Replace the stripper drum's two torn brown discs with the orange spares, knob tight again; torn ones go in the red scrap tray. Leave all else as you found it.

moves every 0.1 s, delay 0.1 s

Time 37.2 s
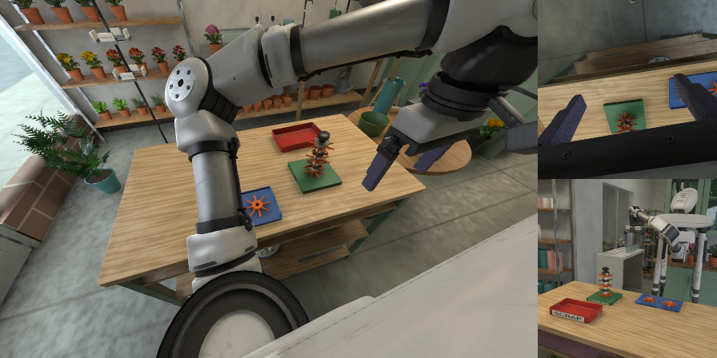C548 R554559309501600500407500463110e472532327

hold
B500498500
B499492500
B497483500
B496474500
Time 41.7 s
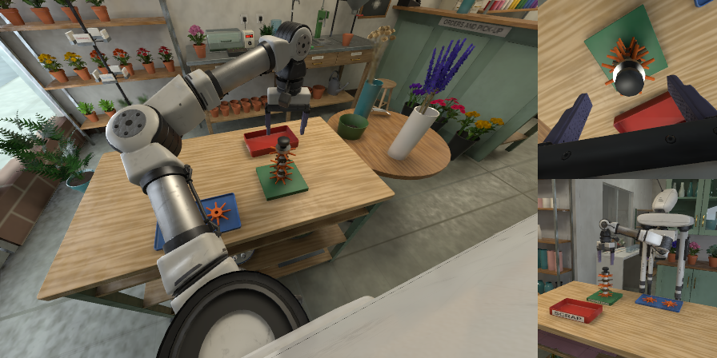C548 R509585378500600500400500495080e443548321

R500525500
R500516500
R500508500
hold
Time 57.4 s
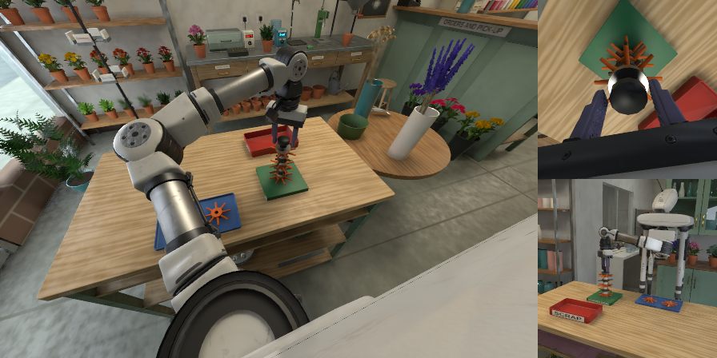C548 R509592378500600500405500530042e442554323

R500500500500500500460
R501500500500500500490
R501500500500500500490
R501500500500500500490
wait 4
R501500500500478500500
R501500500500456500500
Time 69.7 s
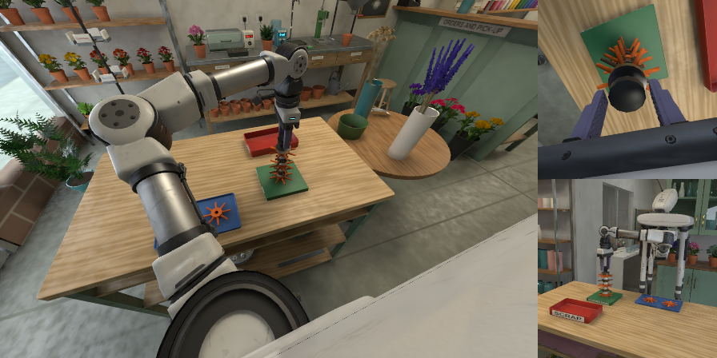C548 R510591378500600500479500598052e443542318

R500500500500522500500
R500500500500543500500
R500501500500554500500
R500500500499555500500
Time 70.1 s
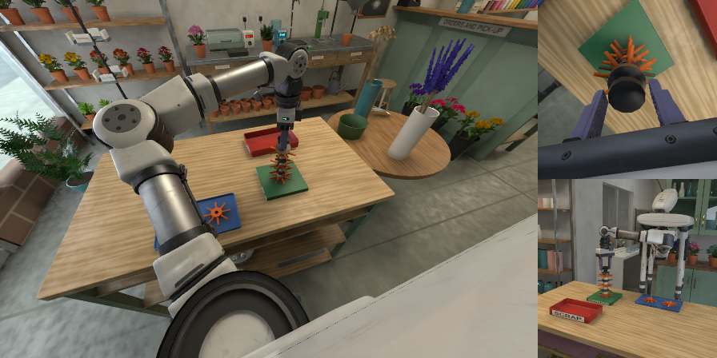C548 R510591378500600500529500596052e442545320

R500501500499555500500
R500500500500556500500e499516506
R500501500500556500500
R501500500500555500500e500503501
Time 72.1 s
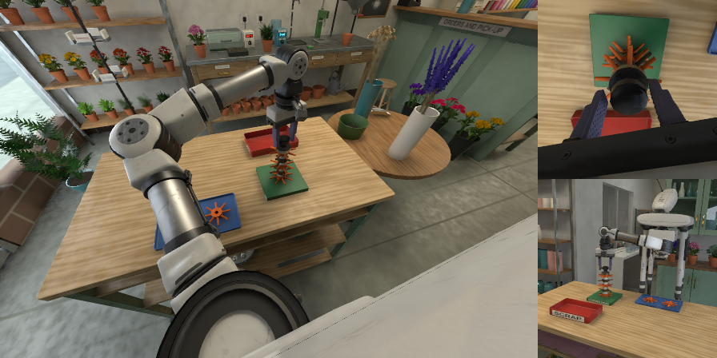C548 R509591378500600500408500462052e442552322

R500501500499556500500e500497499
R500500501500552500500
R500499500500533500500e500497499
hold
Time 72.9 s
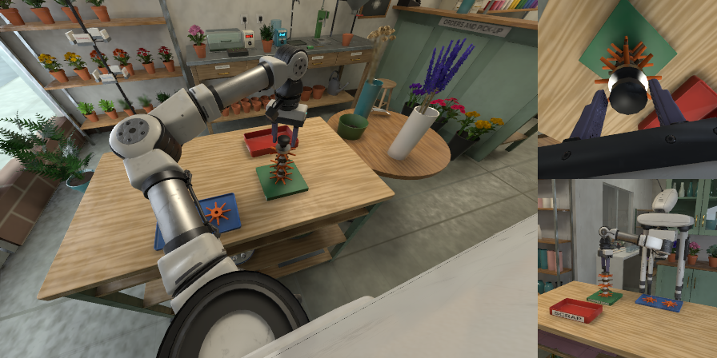C548 R510592378500600500405500531052e442552322

hold
R500500500500499500460
R501500499500500500490
R501500499500500500490
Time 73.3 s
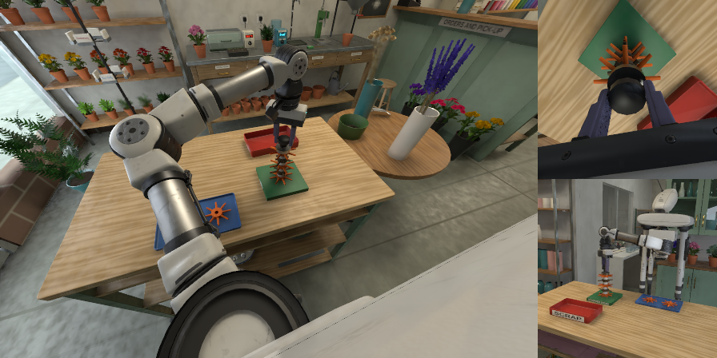C548 R509592378500600500405500530039e442552322

R501500499500500500490
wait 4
R501499499500478500500
R501499499500455500500
R501499499500445500500
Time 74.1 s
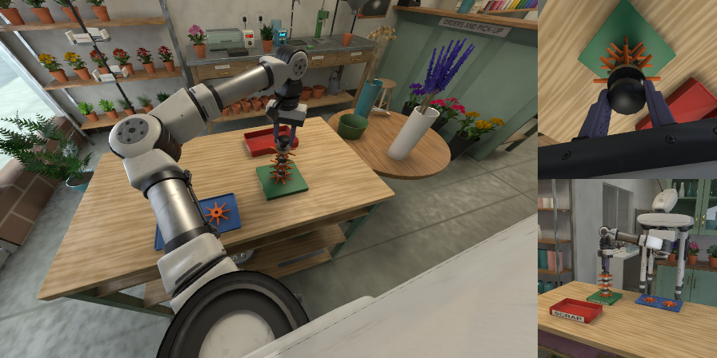C548 R509592378500600500401500510039e442550321

R502499499501444500500
R502499499501444500500
R502499499501444500500
R502499499501444500500
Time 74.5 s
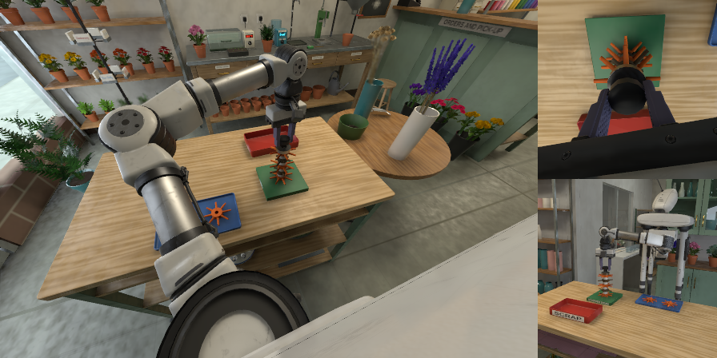C548 R509592378500600500423500436039e442545319

R502499500501443500500e502493498
R502498500501443501500
R502498500501444501500e501500501
R502498500501444501500e501502502
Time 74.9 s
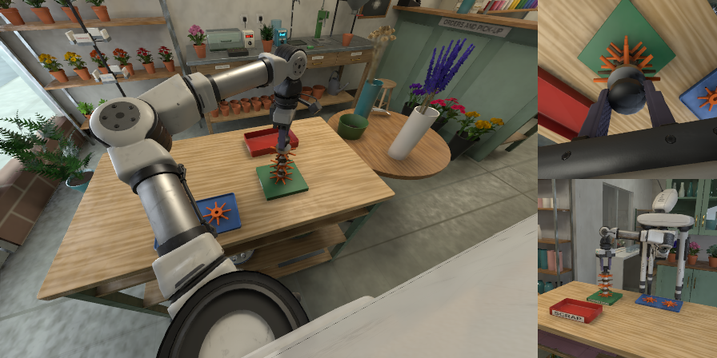C548 R509591378500600500494500400039e443542318

R503498500501444500500
R503498501501444500500e502499501
R502498501501444501500e502499501
R502498501501443501500e502497500
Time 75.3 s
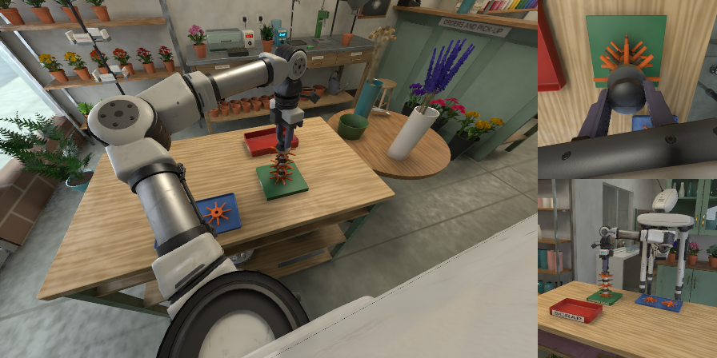C548 R509591378500600499567499426039e442543319

R502498501501443501500e502499501
R502497501501444501500
R502497502501444501500e502501502
R502497502501443502500
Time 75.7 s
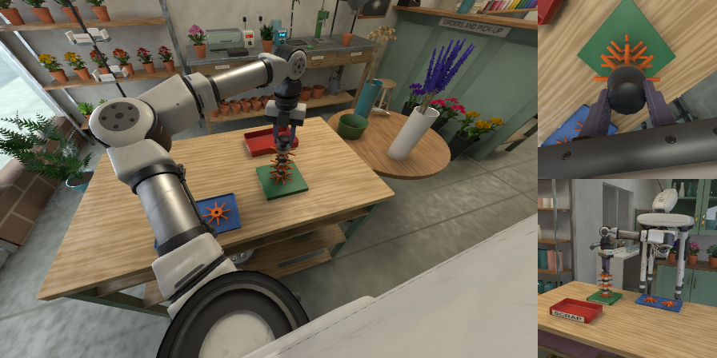C548 R509591377501600499600499497039e442543318

R501497502501443502500e503495500
R501497501501444502500e502499501
R501497501500444502500
R501497501500444502500e503500502
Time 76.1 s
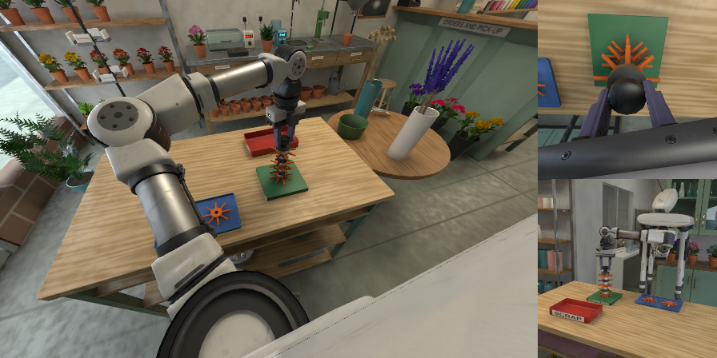C548 R509591377501600500571499570039e442542318

R501497501500443502500e503500502
R501496501500443501500
R500496501500447501500
R500499500500467500500
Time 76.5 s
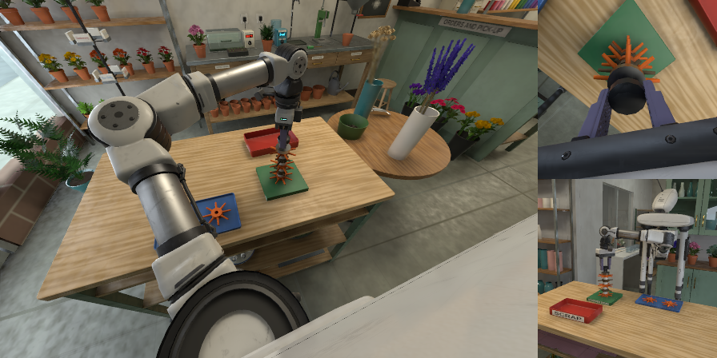C548 R510591378500600500498500600039e443539317

R500500500500487500500
hold
hold
R500489500500501500500
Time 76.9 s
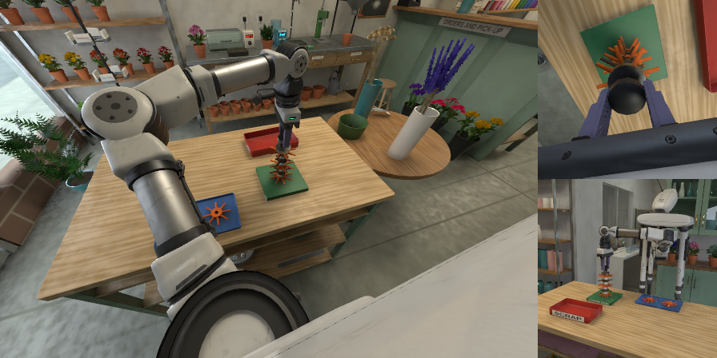C548 R510590378500600500478500598039e444538317

R501481500500502500500
R504483501500505500500
R507492502500508500500
R511500505500513500500
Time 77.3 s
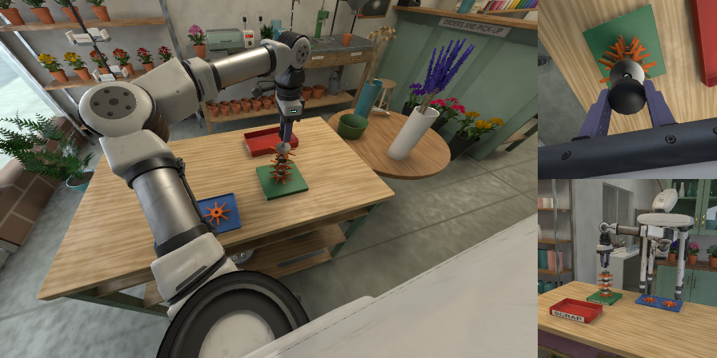C548 R511585378500600500483500599039e446536318

R514507505500517500500
R515510506500518500500
R515510506500519500500
R516510506500519500500
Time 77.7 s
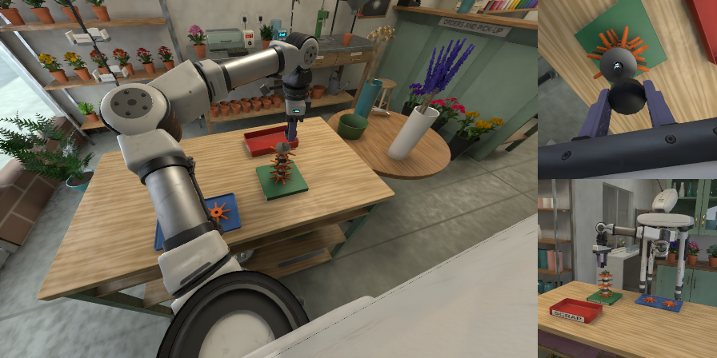C548 R516587380500600500507500600039e450540322

R516510506500519500500
R516510506500519500500
R515509506500519500500
R515510506500519500500
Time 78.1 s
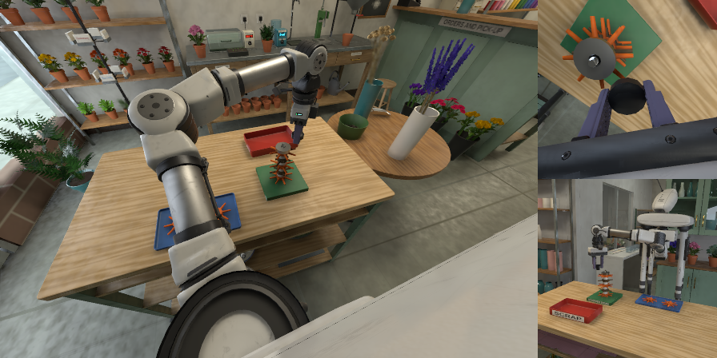C548 R523591383500600500534500594039e455544327

R516510506500519500500
R516510506500519500500
R516509505500519499500
R516509505500519499500
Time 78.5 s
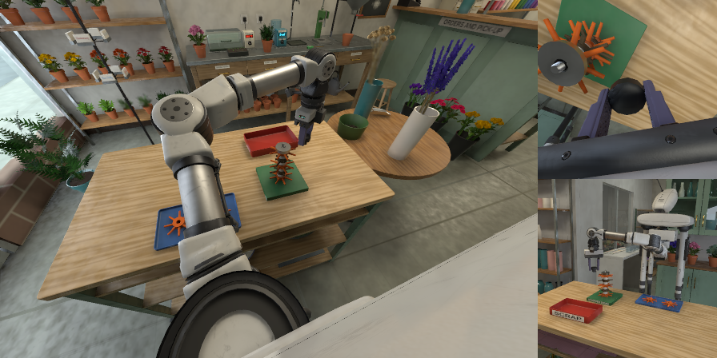C548 R529596386500600500559501581039e460547331

R515510506501519500500
R515510506500519500500
R516510506500519500500
R516509506500519500500
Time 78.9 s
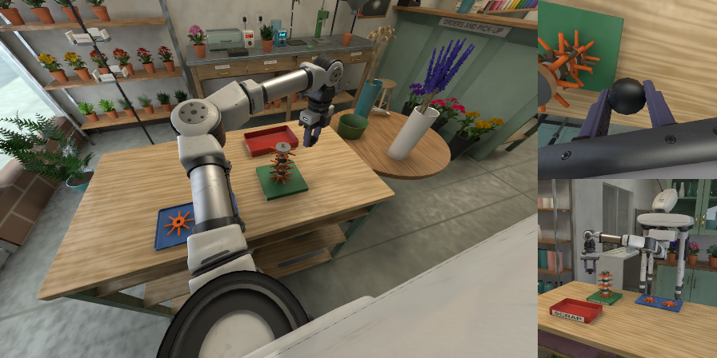C548 R536600388500600500579500561039e466551334

R516510506500519500500
R515513506500519500500
R515517506501519500500
R514526505500517500500
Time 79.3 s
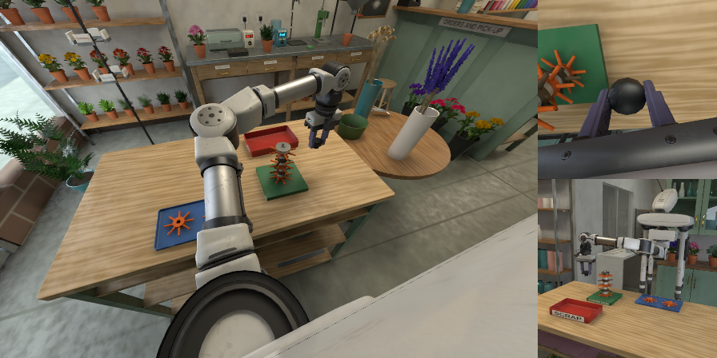C548 R542605391500600500593501537039e472555337

R513536504500515499500
R510544503500512499500e505526506
R506547503500508500500e504527505
R503545501500504500500e502526504
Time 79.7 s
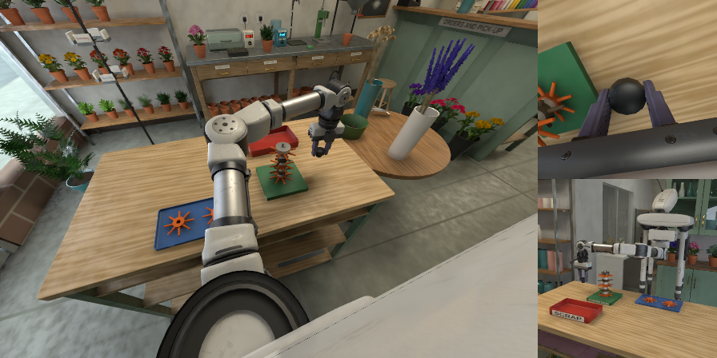C548 R547621393500600500599500517039e475565339

R502541500e500521502
R500530500
R500519500
R500508500
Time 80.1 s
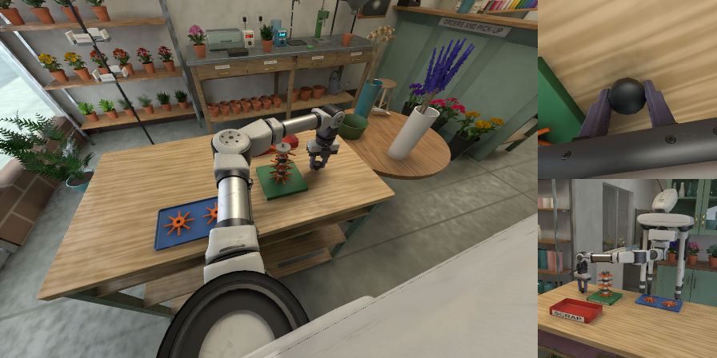C548 R548636393500600500599500515039e476572340

hold
hold
R500502500500500500519
hold
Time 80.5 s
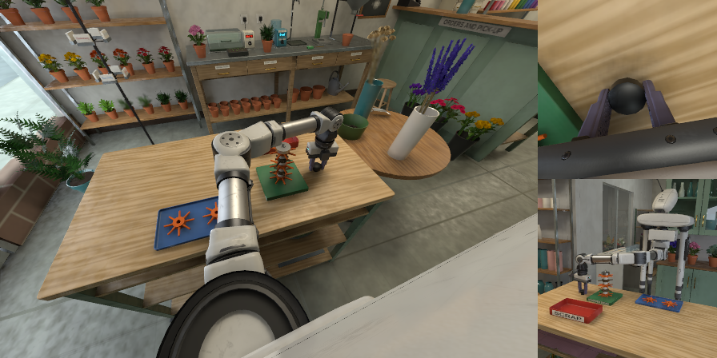C548 R548637393500600500599500515039e475572340

hold
hold
R500499500
hold
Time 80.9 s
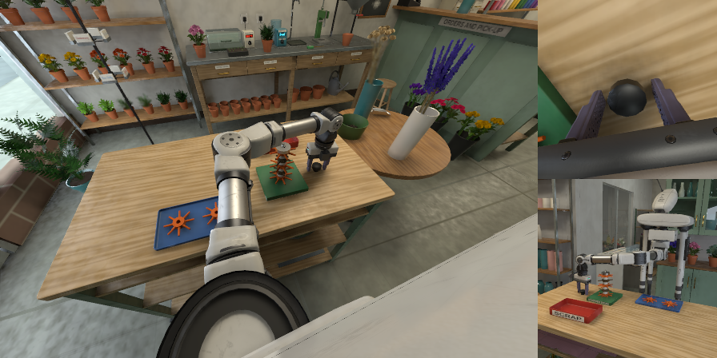C548 R548637393500600500599500515058e475572340

R500492500
R500480500
R500465500500501500500
R499453500
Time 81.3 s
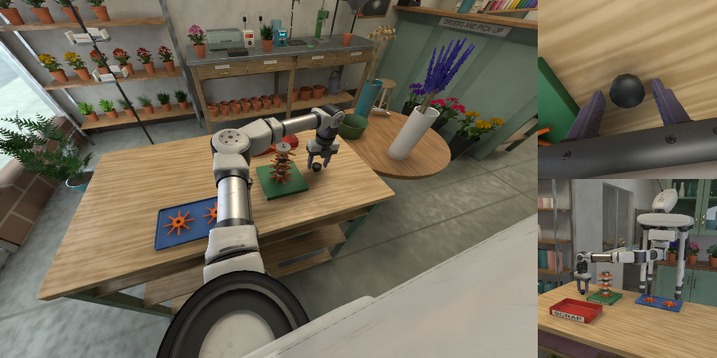C548 R548629393500600500599500514058e475568340

R496446499502502501500
R493443498504505501500
R490447497506508500512
R485454496508511500500
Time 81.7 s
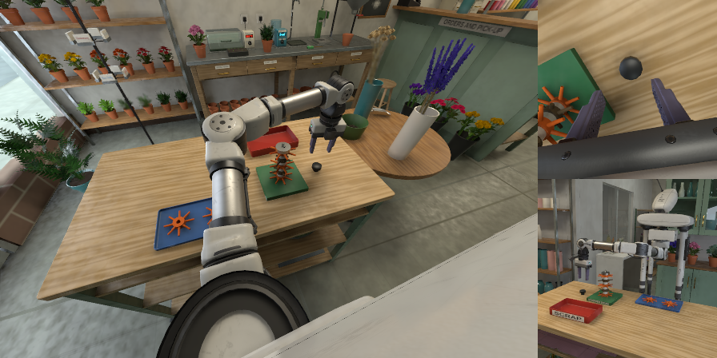C548 R545607392500600506600500508058e472556337

R482465494510514500500
R481475494511515500500
R480485494512515499500
R480491494511515498500
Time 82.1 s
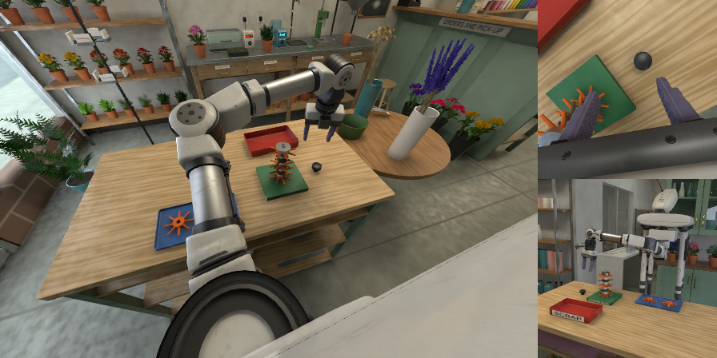C548 R537595389503598522599500487070e459549331

R480494493511515497500
R480495493511516497500e461509482
R480495493511516496500
R481495493511515495500
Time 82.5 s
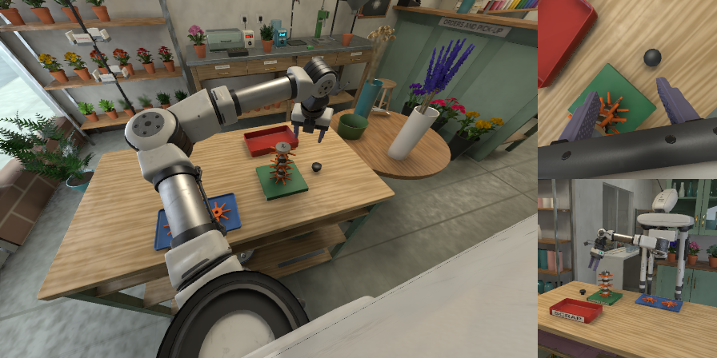C548 R528592386515591537592500462070e443552323

R481494493510515495500
R481494493510515494500
R481495493510515493500
R481495493509516493500
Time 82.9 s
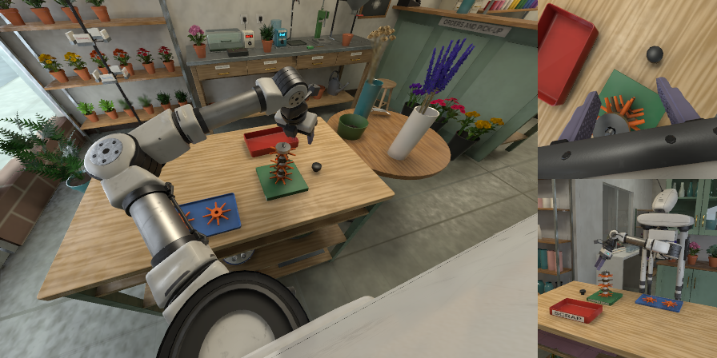C548 R521590383530584545583500445070e428560312

R481494493509516493500
R481494492509515492500
R483494492507514492500
R486496494505511494500
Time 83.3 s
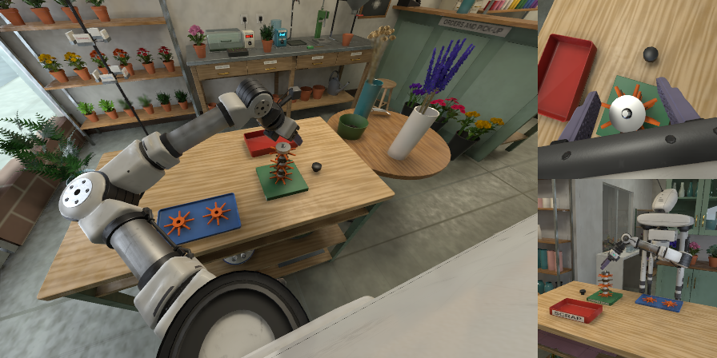C548 R513587380548574547569500428070e417573301

R492497497503507496500
hold
R499500500
R500500500500500500500
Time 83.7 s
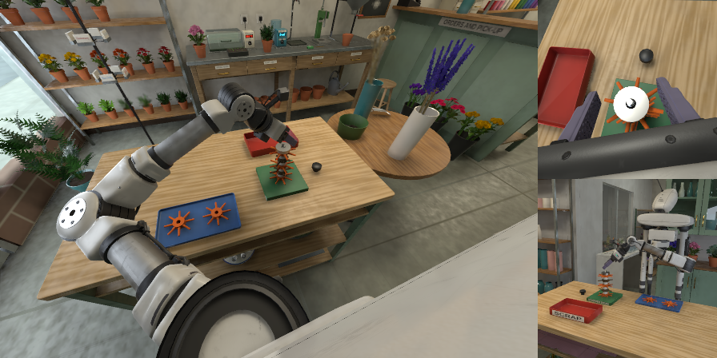C548 R511587379554571546565500424070e415578298

hold
R500505500
R498514500
R498519500
R498519500
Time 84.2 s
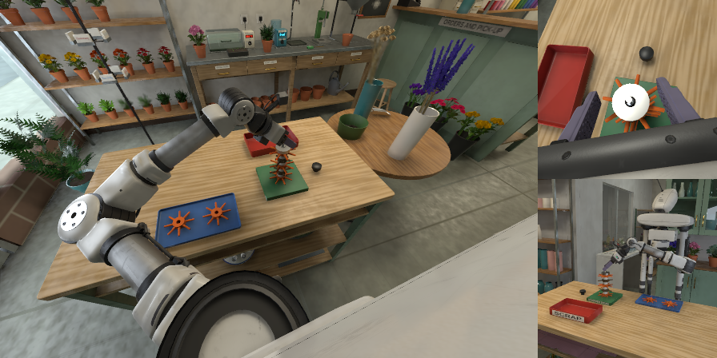C548 R510591379554571546565500424070e415580297

R499513500
R500507500
hold
hold
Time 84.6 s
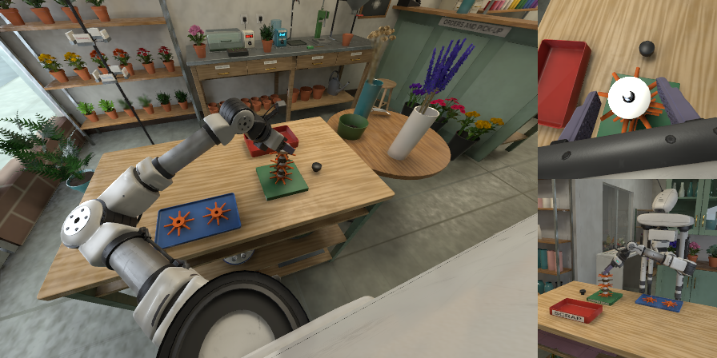C548 R510595379554571546565500424070e414583296

R500500500500500500460
R500500500500500500460
R500500500500500500460
R500499500500500500460
R500499500500500500460
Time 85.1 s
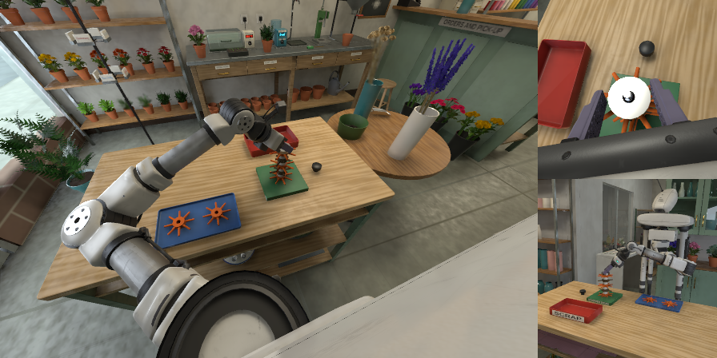C548 R510595379554571546565500424047e414582296

R500500500500500500490
R500500500500500500490
R500500500500500500490
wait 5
R500487500
R500475500
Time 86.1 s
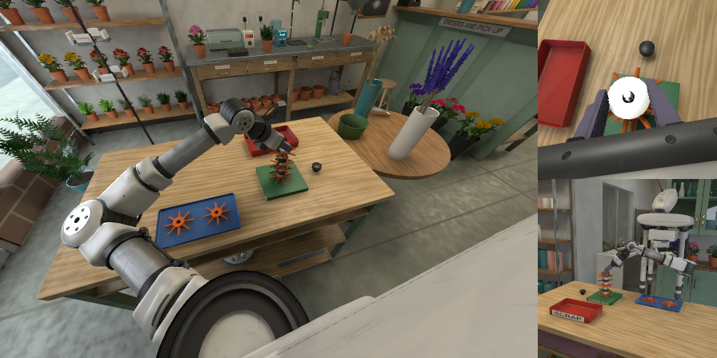C548 R510595379554571546565500424047e415581297

R498471501
R493477503
R483493509
R473508515
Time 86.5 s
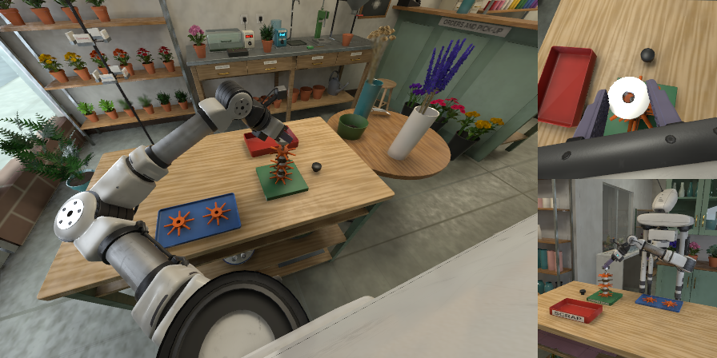C548 R508584380554571546565500424047e415577297

R465520520
R460525523
R458527524
R457527524
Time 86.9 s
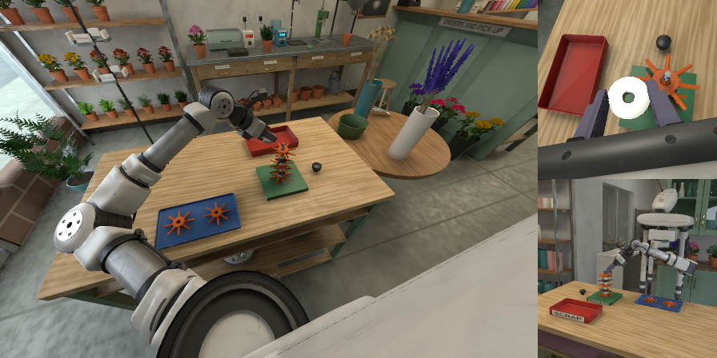C548 R493593388554571545565500424047e413585293

R457527524
R457527524
R457527524
R457527524
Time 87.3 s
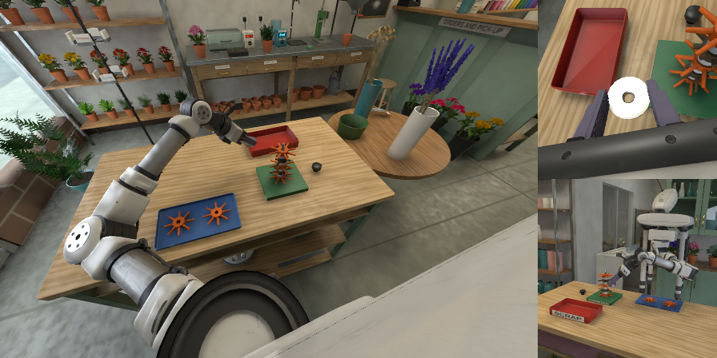C548 R475604398554571546565500424047e413592292

R458527524
R459528523
R463532520
R470537517
